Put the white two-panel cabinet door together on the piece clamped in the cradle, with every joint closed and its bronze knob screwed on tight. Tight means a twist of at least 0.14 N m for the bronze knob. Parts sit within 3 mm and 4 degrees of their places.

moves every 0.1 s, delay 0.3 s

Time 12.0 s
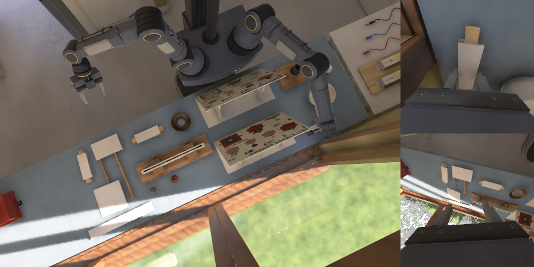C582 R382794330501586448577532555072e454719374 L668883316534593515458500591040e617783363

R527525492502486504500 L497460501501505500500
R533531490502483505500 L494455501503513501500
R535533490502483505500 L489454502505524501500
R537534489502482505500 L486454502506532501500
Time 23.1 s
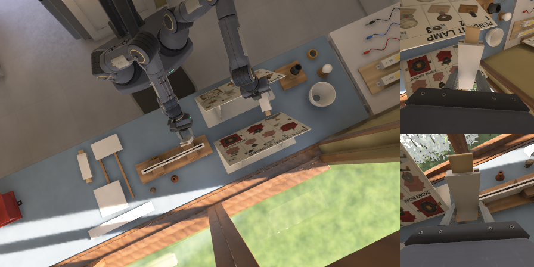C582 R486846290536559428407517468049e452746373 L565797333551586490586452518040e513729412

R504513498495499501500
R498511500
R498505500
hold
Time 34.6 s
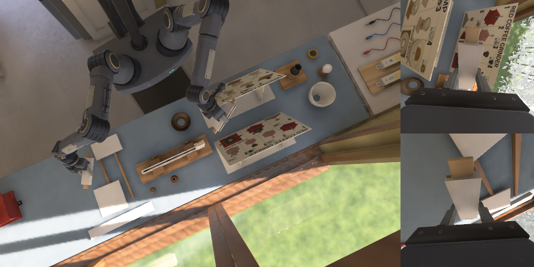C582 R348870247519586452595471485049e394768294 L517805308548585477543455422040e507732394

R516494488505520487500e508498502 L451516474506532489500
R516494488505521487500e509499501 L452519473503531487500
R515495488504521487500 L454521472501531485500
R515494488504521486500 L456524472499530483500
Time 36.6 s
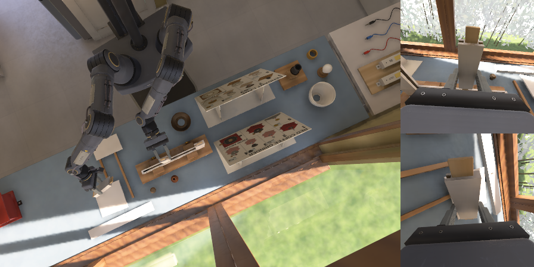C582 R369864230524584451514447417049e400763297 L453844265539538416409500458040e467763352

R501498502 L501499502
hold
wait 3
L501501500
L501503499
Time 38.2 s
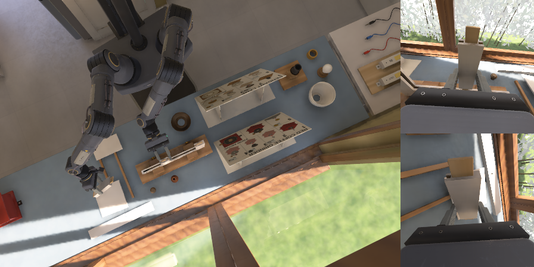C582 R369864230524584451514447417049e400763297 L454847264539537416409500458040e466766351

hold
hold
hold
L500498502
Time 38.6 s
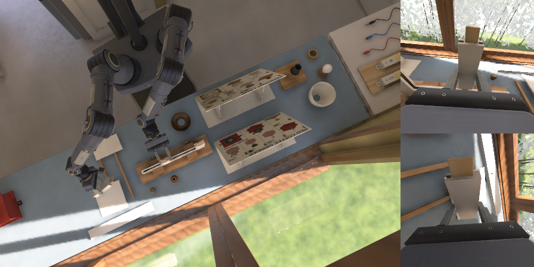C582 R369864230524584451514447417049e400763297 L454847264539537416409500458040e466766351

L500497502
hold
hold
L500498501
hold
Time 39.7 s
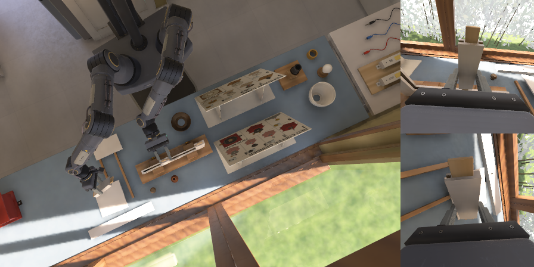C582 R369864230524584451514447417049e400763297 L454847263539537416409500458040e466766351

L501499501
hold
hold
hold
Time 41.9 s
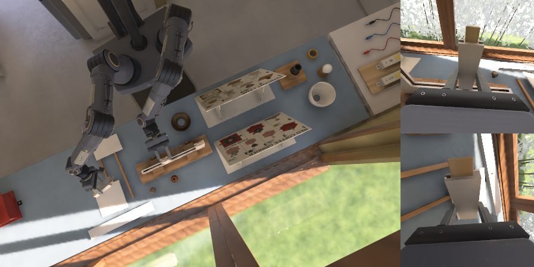C582 R369864230524584451514447417049e400763297 L453851265539537416409500458040e465768350

L500504502
hold
L500499501500500500500
hold
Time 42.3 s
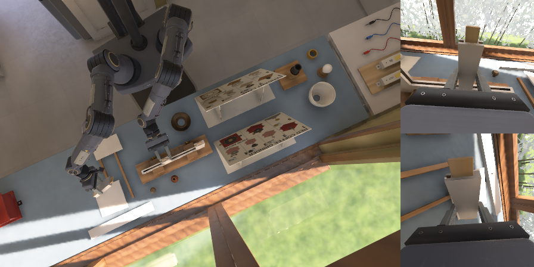C582 R369864230524584451514447417049e400763297 L453853265539536415409500458040e464770349

hold
hold
hold
hold
L501499502501501500522
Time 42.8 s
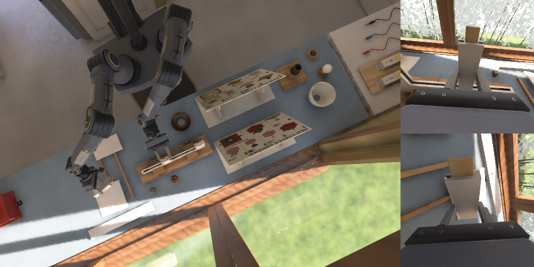C582 R369864230524584451514447417049e400763297 L453853265539536415409500458040e464769349

hold
L501500502
hold
hold
hold
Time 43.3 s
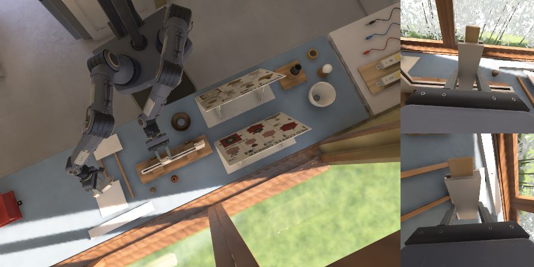C582 R369864230524584451514447417049e400763297 L453853265538537415409500459046e465769349

L500498501
R508494506499504496500 L497495508
R518488513498510491500 L494492517
R530480521497517485500 L492488526502500501500
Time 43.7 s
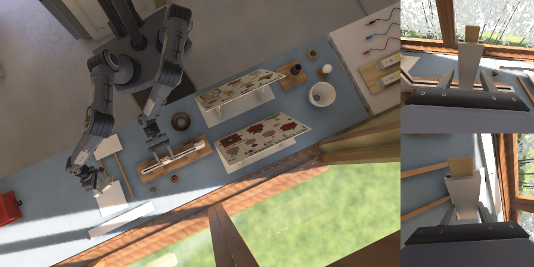C582 R369864230524584451514447417049e400763297 L453853265538537416409501459062e465769349

R540475527497521479500 L493485532505501502500
R545472531497523475500e504464527 L500483534511501504500
R548470532498523472500e503466529 L506483536517501507500
R549472529499523471500e502471527 L514483536521502509500
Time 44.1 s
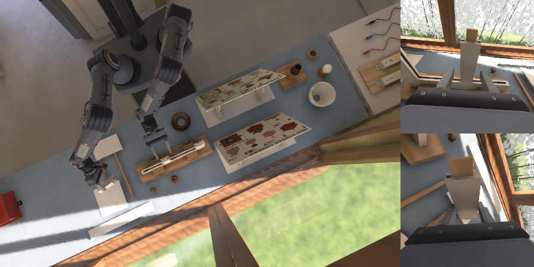C582 R380857238529576442484444419049e402752304 L450848274537541417409501459062e465761353

R550475524500522471500e502477524 L517483536525503510500
R552480517501522471500e507484519 L519482534526503510500
R553485510503522471500e512491514 L517483531524503510500
R549491504504519473500e516498508 L513486525520503508500
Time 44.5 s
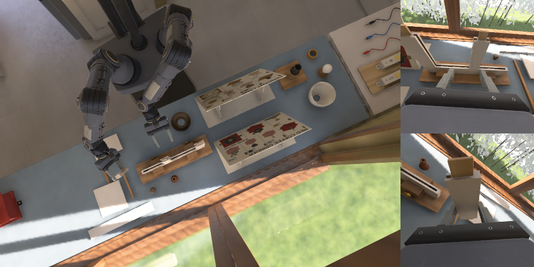C582 R401845250535561430437460434049e403738316 L455841290529567432407501462062e479745364

R542497501503515477500 L509490518515502506500
R528505500502510485500 L505494511509501504500
R513513501501505493500 L502497505
R502512501
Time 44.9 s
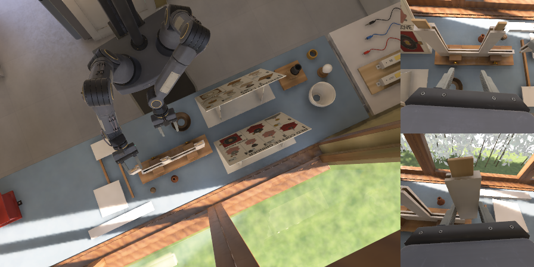C582 R422842252536551422411494455049e409737321 L460836300517587453406500466062e493739374

R499505501
hold
hold
hold
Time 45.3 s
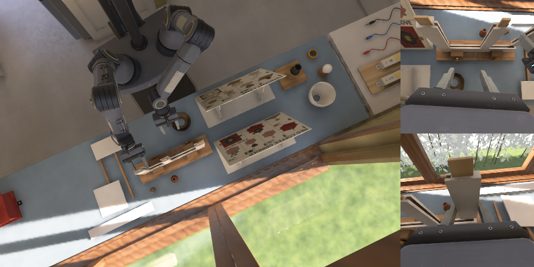C582 R425846252536550421409500459049e413741318 L461835301516588456406500466062e495739375

hold
hold
hold
R500498501
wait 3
R500501502
R500503502
R500504502
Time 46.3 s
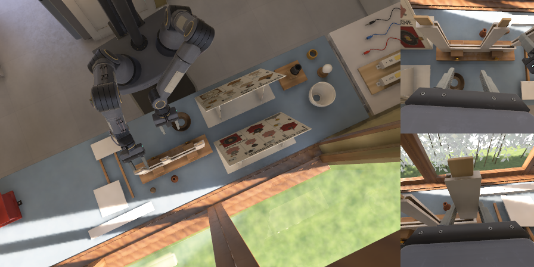C582 R425846252536550421409500459049e413741318 L461835301516588456406500466062e495739375

R500504501
R499504501
R500504501
R500504501
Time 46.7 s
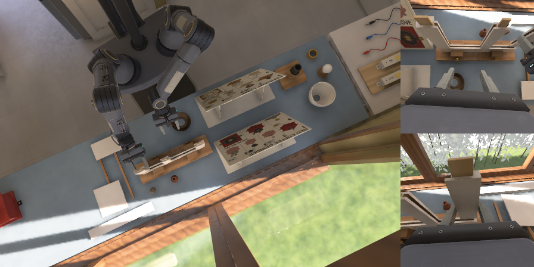C582 R425848252536550421409500458049e414743316 L461835301516588456406500466062e495739375

R500504501
R500504501
R500505502
R500505502
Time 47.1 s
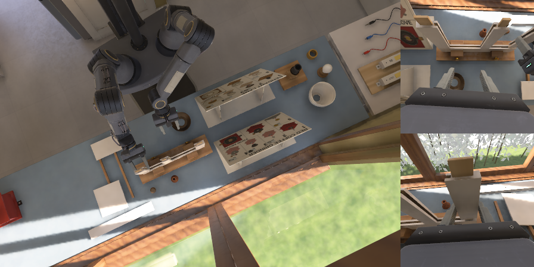C582 R425850252536550421409500458049e415745314 L461835301516588456406500466062e495739375

R500504501
R500504501
R500504502
R500505502
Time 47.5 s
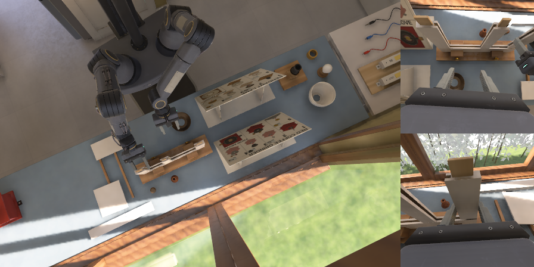C582 R425853252536550421409500459049e416747313 L461835301516588456406500466062e495739375

R500504501
R500503501
R500499501
hold
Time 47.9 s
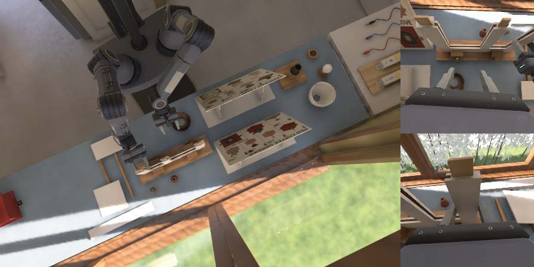C582 R425854252536550421409500458050e417749311 L461835301516588456406500466062e495739375

hold
hold
hold
hold
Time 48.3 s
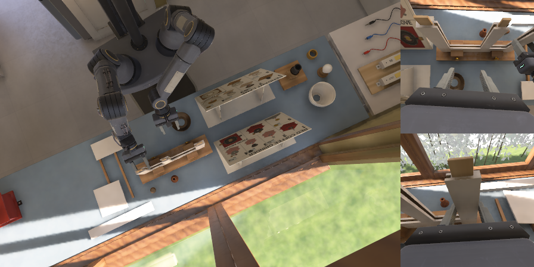C582 R425854252536550421409500458049e416749312 L461835301516588456406500466062e495739375

R500499502500500500522 L500499501500500500540
L500499501500500500540
L500499502500500500540
R500499501 L500500502500500500540
L500499501500500500540
L500499501500500500536
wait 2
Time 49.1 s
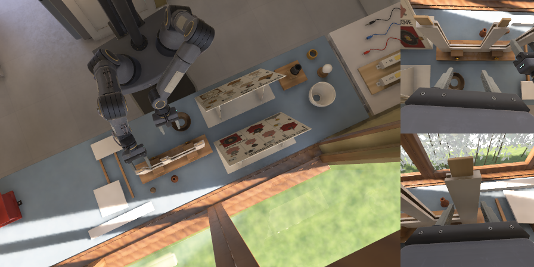C582 R425854252536550421409500458072e416749312 L461835301516588456406500466081e495739375

hold
hold
R499497504 L496501501500498502500
R496493511 L485505500500495507500
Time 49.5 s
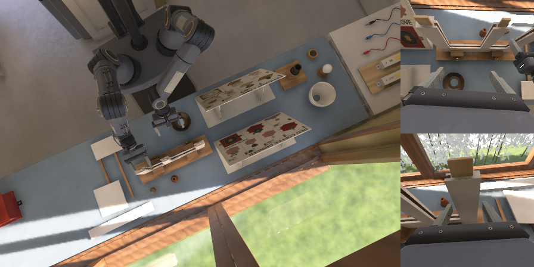C582 R425854252536550421409500459071e416749312 L461835301516589456406500466110e495739375

R493488517 L471511499501490514500
R492483520 L457516498502485521500
R492478519501499502500 L447519498503482525500
R493473514503499504500 L444519498505480526500
R496468507504498505500 L442519498508479526500
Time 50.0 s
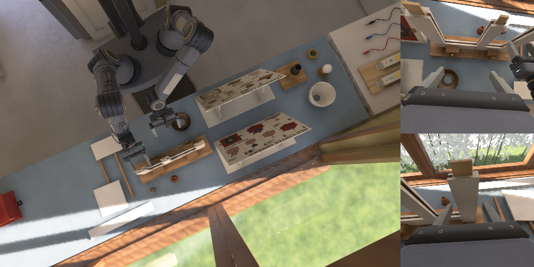C582 R422851257536550421409500459071e413744315 L452839300507591458411487456110e493743370

R499463498505498507500 L441520498510479526500
R505461493506497509500 L439519496510480525500
R508459491507499510500 L438520495512479523500e477532476
R505459488507500510500 L442520494514478521500e473533477
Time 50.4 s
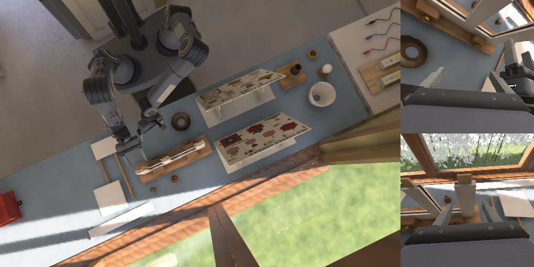C582 R419839261535556424410496456071e401729328 L429847299484592465439463430107e489752360

R504459486507498509500 L444519492514477520500e473534480
R503460487507497509500 L445519490514477518500e469534483
R502461487507497509500 L445520488515475517500e465536486
R502462488506497509500 L447518487515475516500e462537488
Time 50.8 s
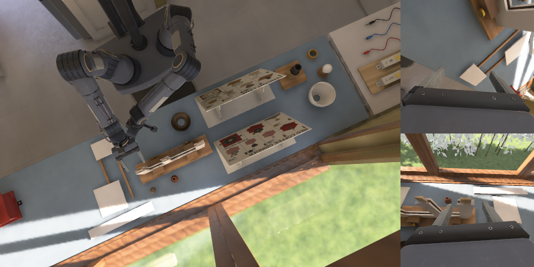C582 R422822256530567432413489451071e386721343 L403856296462588472479463410110e478766351

R503466491506497508500 L451517487515476514500e462535493
R504470493505497506500 L457515488513478512500
R502479495504498504500 L468511491509484509500
R501485497503499503500 L480506494506490506500
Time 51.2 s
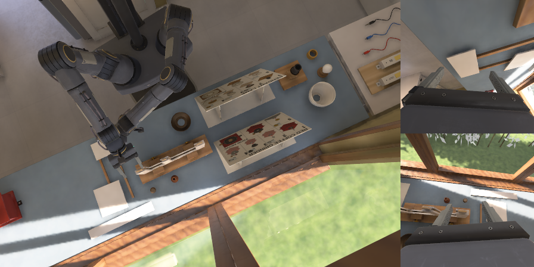C582 R423806250524577440418483445071e377721345 L380865290451583476521484403110e463781346

R501493499 L492502498
L498499501500499501500
hold
R500499502
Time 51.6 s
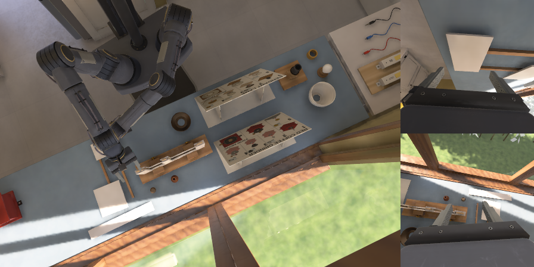C582 R423798248521581445420482442071e378721345 L368869286446581476541500409110e455789345

L501499501
L500500501
L497507499
L492517497
L493520497
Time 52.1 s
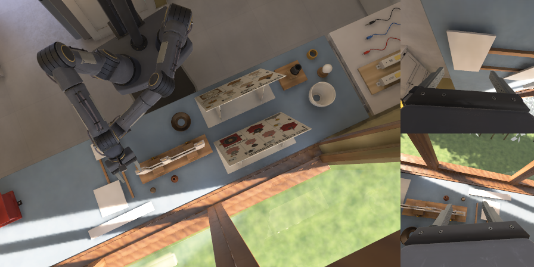C582 R424798248521581445420482442071e378721345 L368869286446580475542500409110e455789345

L496518499499500500500
L499515500
L500514501
L500509501
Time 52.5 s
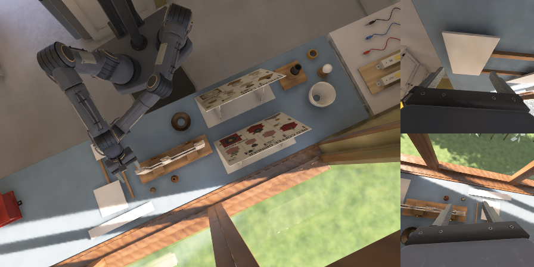C582 R423798248521581445420482442071e378721345 L365876284446581476541500409110e451797346

hold
hold
R500499502500499500472 L501499501500500500460
L501499501500500500460
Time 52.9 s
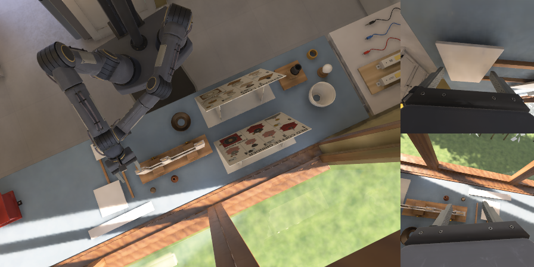C582 R424798248521581445420482442071e378721345 L365881284446580475541500409110e450801346

L500499501500500500460
hold
L500499502500500500460
L501499502500500500490
